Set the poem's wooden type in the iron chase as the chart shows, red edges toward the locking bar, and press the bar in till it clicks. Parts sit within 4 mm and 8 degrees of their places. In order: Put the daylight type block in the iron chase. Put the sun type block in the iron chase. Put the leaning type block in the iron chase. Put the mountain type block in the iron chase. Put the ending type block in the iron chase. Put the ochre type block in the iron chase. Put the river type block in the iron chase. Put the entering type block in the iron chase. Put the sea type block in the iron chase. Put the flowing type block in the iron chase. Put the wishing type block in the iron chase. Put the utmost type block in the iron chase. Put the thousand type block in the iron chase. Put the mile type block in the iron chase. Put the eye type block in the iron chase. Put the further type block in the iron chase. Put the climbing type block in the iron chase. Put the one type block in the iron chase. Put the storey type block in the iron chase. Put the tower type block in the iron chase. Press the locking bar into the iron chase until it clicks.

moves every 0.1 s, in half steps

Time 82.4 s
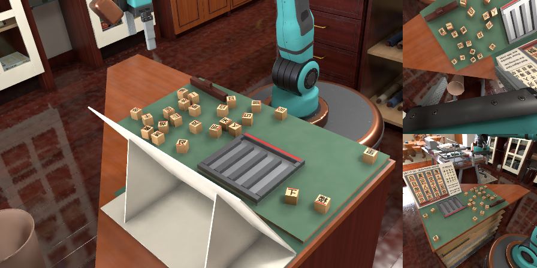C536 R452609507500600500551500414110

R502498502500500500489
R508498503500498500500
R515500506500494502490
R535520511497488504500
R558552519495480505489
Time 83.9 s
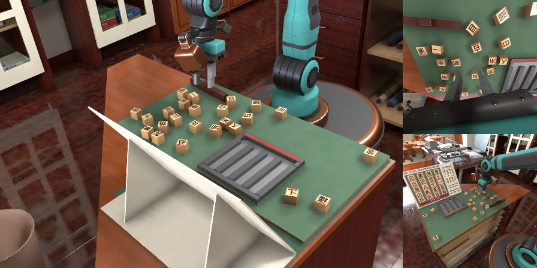C536 R489652518492599489585500447036

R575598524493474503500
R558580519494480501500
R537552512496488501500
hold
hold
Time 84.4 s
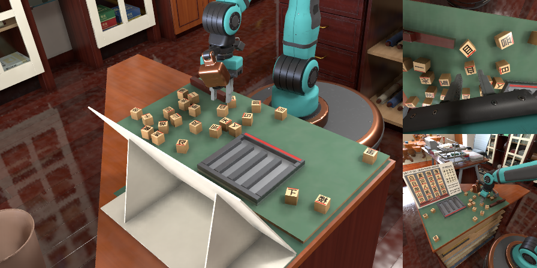C536 R499666521492599485590500457036

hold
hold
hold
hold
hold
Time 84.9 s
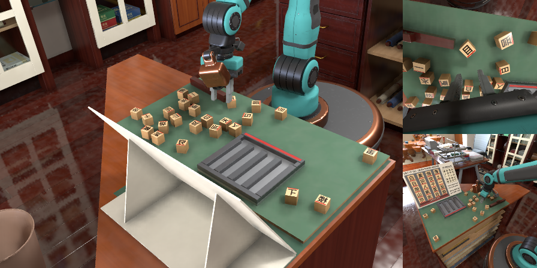C536 R499666521492599485590500457036

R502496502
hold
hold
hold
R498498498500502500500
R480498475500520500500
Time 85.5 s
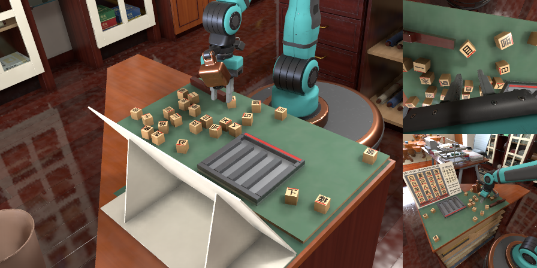C536 R499666521492599485590500457036

R457498451500540500500
R438498430500558500500
R435500425498560500500
R454514446498544500500
R476528472
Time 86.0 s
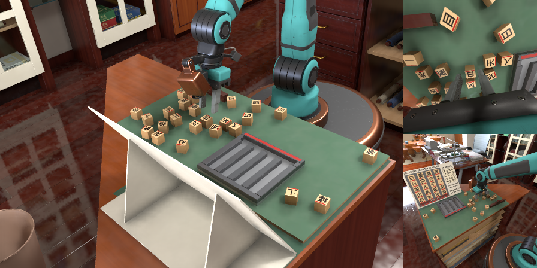C536 R488666509488599488571500430036

R493536493500510502500
R500534500
R500524502
R500516502500500500464
hold
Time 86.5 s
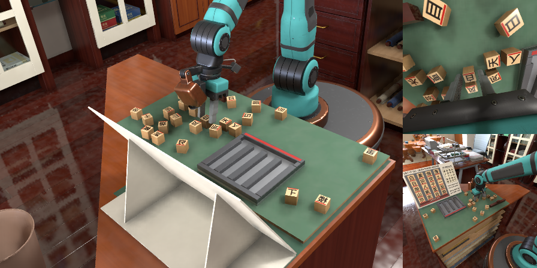C536 R487673508487599488568500427030

hold
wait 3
R502488502
R502474502
R502452502
R502436498
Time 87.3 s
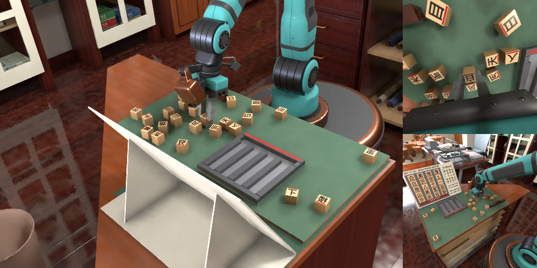C536 R487670508487599488568500427025

R506434487
R513440468
R526456435500498500500
R539472403
R547486380
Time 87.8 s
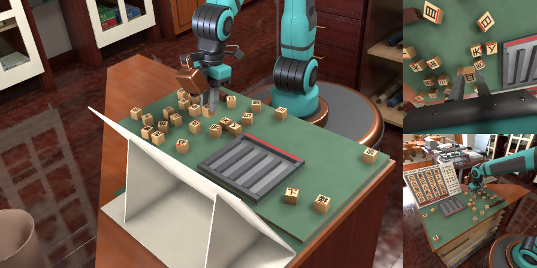C536 R491659500487599489568500427025

R551494368
R553496367498498500500
R553498367
R553498369
R553498369
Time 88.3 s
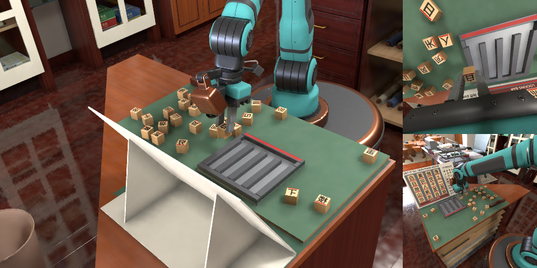C536 R501659472487599489569501428025

R553498369498498498500
R553498369
R553502369
R550506372498498500500
R542512397
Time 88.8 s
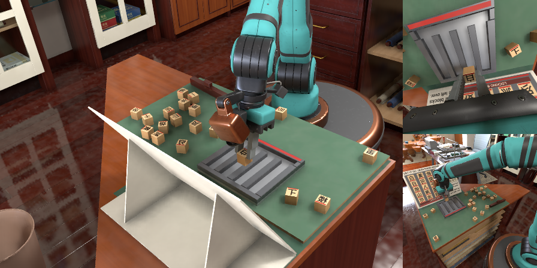C536 R512659445488599488570500428025

R529516428
R516512462
hold
R503500496
hold
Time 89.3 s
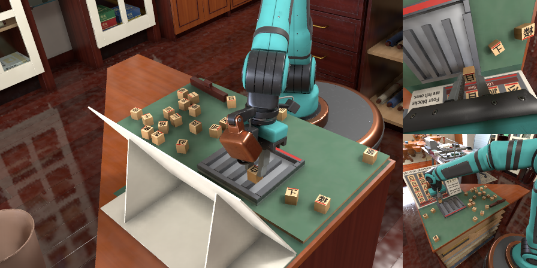C536 R515662435488598488570500429025

hold
R498512502
R496526501
R496538501
R498538500
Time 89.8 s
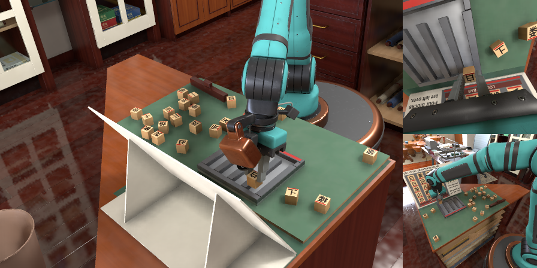C536 R515666435488599488570500429025

R498532500
R498524500
R498516500
R500510500500500500515
R500502500500500500511
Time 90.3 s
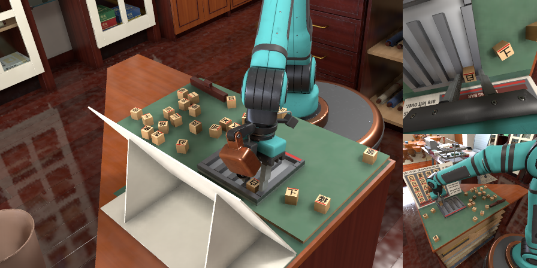C536 R515671435488599488570500429037

R500500502
hold
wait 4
R502484502
R501470504500498500500
R502456516500488500500
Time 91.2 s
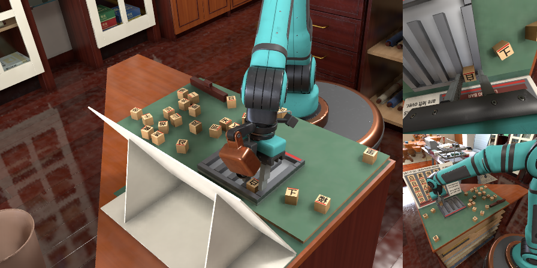C536 R514670435488599488570500429036

R501454535502474498500
R501462569505446497500
R503474600505420497500
R505486624507400497500
R504492632509394497500
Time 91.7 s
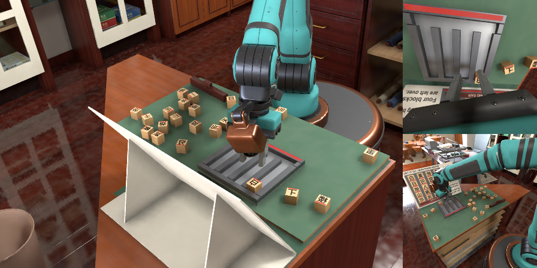C536 R515664448494599487592500461036

R504496634510392498500
R504498634510390500500
R505498636510390502500
R505496636510390502500
R505498636510390504500
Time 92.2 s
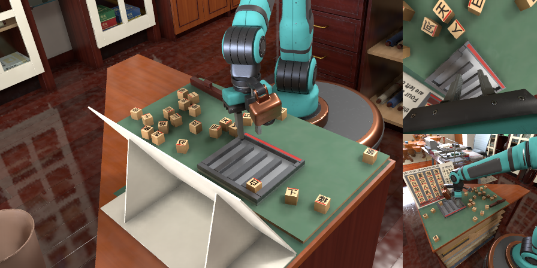C536 R515663476502600492593501537036

R504498634509390505500
R504502634509390507500
R504504630507394507500
R504510608507414507500
R502512577505438505500
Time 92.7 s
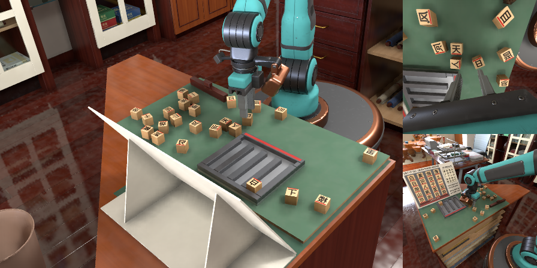C536 R516664502501600499543501590036

R501510543504466503500
hold
R501500508
hold
hold
hold
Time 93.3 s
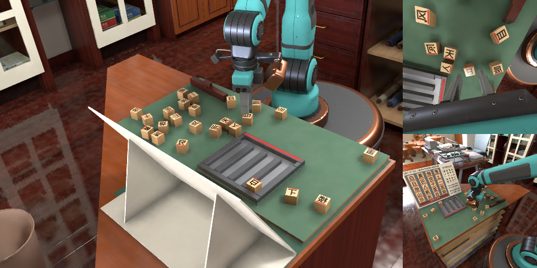C536 R516666507500600500529500596036

R502514500
R502530500
R502540500
R500536502
R500526502
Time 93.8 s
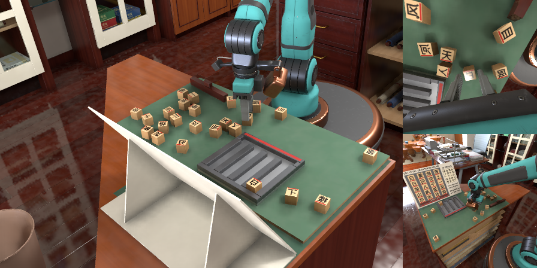C536 R516672507500600500529500596036

R500516502
hold
hold
hold
R502498502500502500464
hold
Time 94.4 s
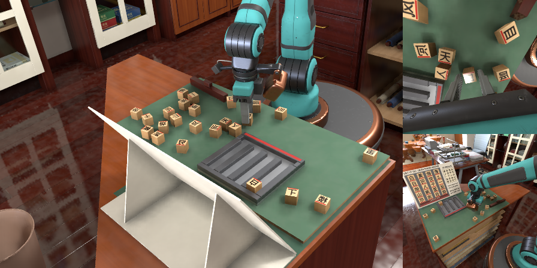C536 R516673507500600500529500596032

hold
hold
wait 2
R500486502
R500472502
R500450502
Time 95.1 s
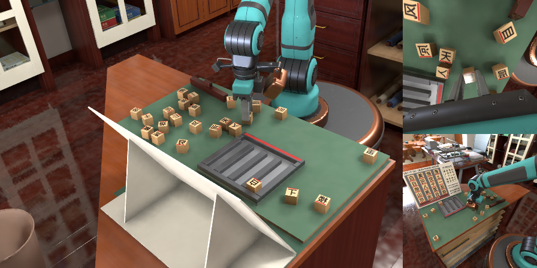C536 R516672507500600500530500596025

R502436500
R502434488500510502500
R503442470500526500500
R503458440500554500500
R504472410500580500500
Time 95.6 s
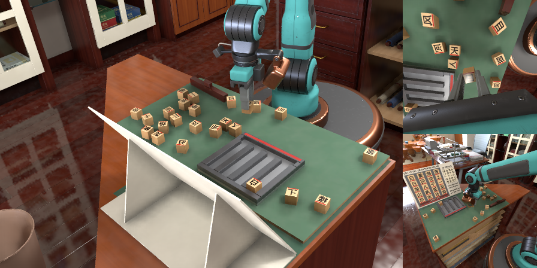C536 R516660501500600500546500589025

R507486388500600500500
R507494380498606500500
R507498378498608500500
R507498380498608502500
R507498380498610500500
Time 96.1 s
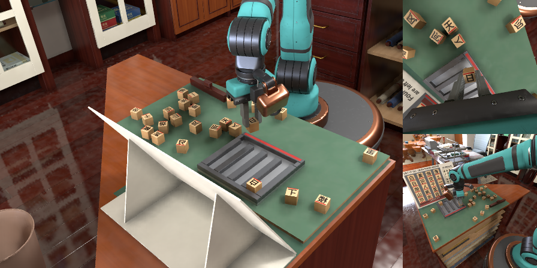C536 R518659476500600501594500533025

R507498380498610500500
R507498380498610500500
R509498378498608502500
R507502378500608502500
R508506384498604502500
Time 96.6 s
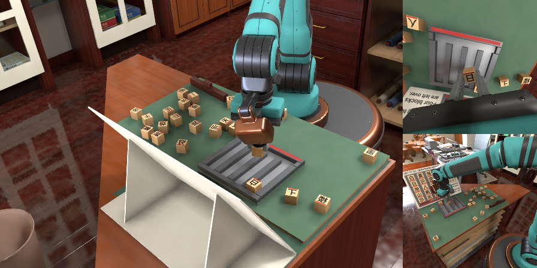C536 R519659451500600501591500458025

R505512406498586500500
R504516434498562500500
R504510464498536500500
hold
hold
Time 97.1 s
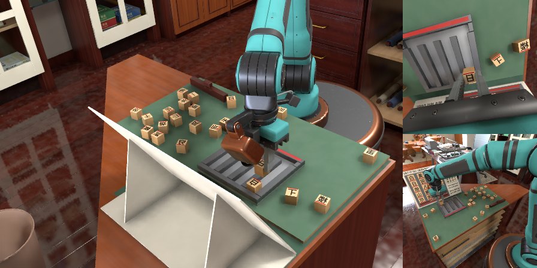C536 R520662440500600500570500429025

R500498502
hold
hold
hold
R500512502
R500526500
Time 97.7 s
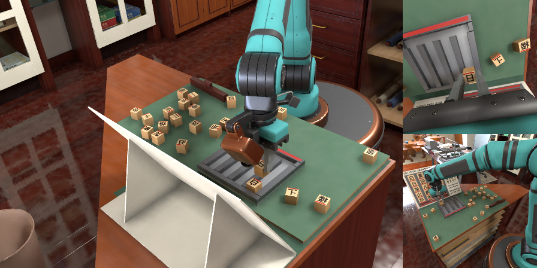C536 R520662440500600500570500428025

R498538500
R498540500
R498534500
R498526500
R498516500
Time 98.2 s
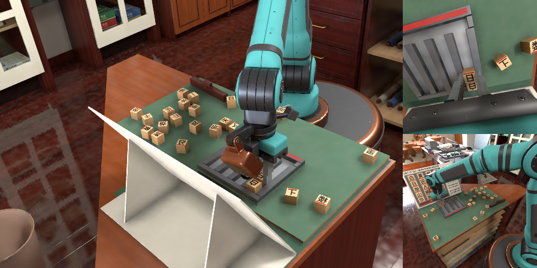C536 R519670439500600500570500428025

R498508502500500500515
R500502502500500500511
hold
hold
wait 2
R500484502
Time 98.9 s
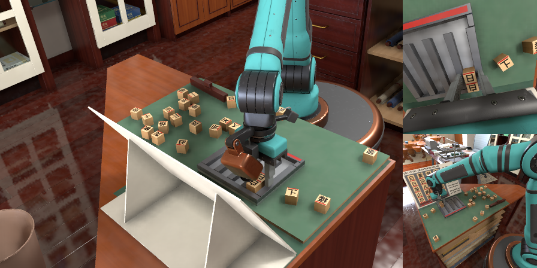C536 R519672439500600500570500429036

R497470504
R488458512
R475454529500498500500
R447460557500496500500
R422472583500494500500
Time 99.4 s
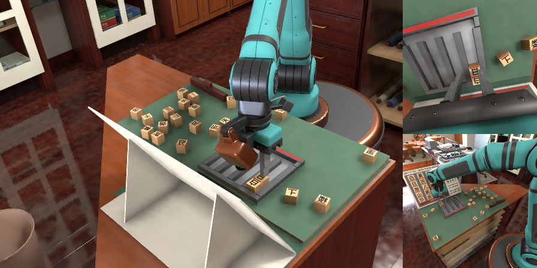C536 R515665443500600500571500429036

R403484604500494500500
R396492611500494500500
R395496613500492502500
R393498613500492502500
R393498613500492502500
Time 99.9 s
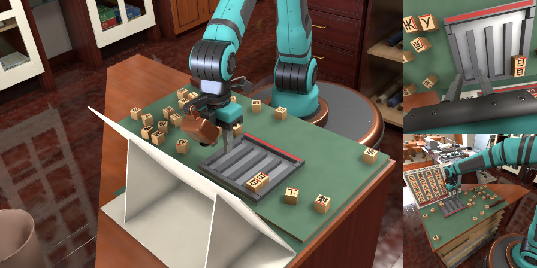C536 R495664464501600500574499433036

R393496613502494500500
R393498613502494500500
R393496613502494502500
R393498613500492502500
R393498613500492502500
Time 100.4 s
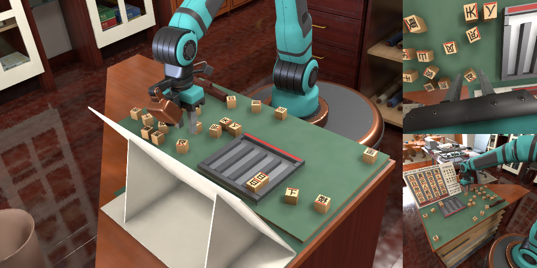C536 R473664486501600500577499436036

R393498613502492500500
R393498613502494500500
R393498613502492502500
R393498613
R393500613502492502500
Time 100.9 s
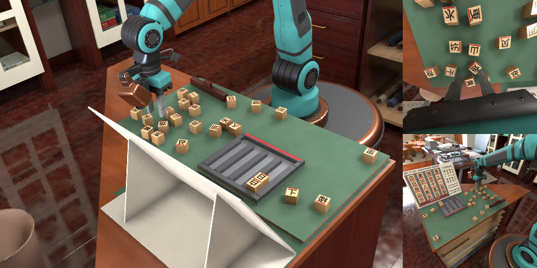C536 R451664509501600500580499440036

R398504610
R415510590502494500500
R439514565
R466510535
R485506516
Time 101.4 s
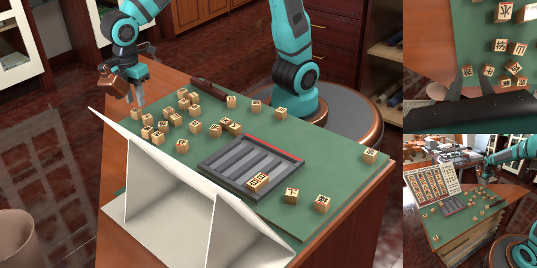C536 R436665525501600500582499443036

hold
hold
hold
R500514500
R500528500
R500538500
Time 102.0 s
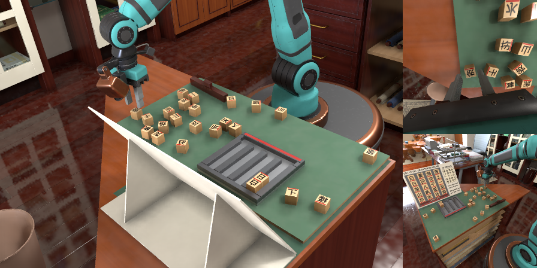C536 R434667526500600500582500443036

R500536500
R502524500
R502514500
R502506500
hold
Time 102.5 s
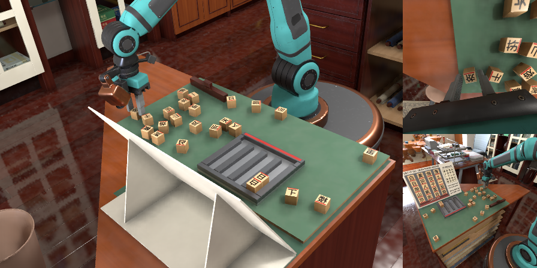C536 R434673526500600500582500443036

hold
R500498500500498500464
hold
hold
hold
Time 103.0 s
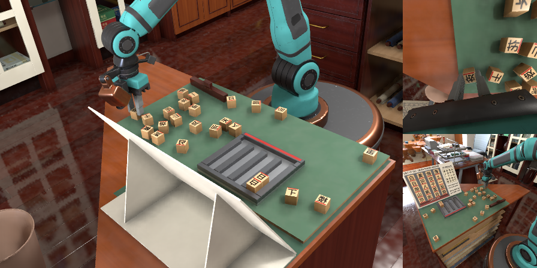C536 R434674526500600500583500444025

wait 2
R502486502
R502472502
R502450502
R504436499
R514434490
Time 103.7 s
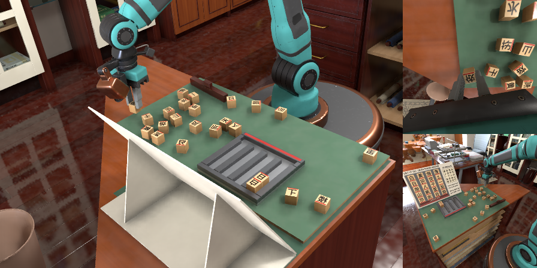C536 R434666526500600500583500444025

R530442476500502500500
R557458448500504500500
R585472424500506500500
R606484405500506500500
R615492398498508500500
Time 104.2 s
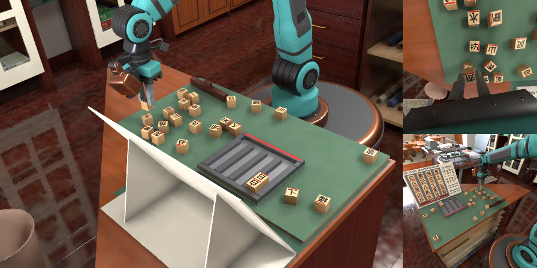C536 R448659513500600501581501441025

R615496396498508500500
R615498396498508500500
R615498398498506500500
R615498398498506498500
R615498398498508498500
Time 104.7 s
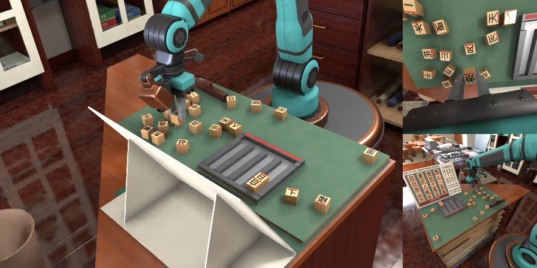C536 R471659492500600501578501437025

R615498398498508498500
R615498396498508500500
R615498396498506500500
R615498396498506498500
R615500398498506498500
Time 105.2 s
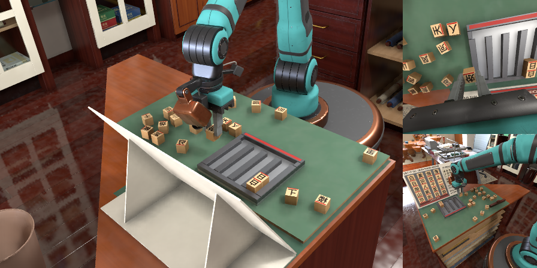C536 R495659471500600500575501433025

R615498398498508498500
R615498398498508500500
R615502398500508500500
R610506402500506500500
R591514419500506498500
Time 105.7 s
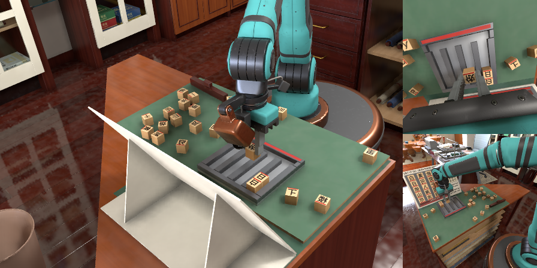C536 R518660450499600501571501430025

R566516441498504498500
R537514469
hold
hold
hold
hold
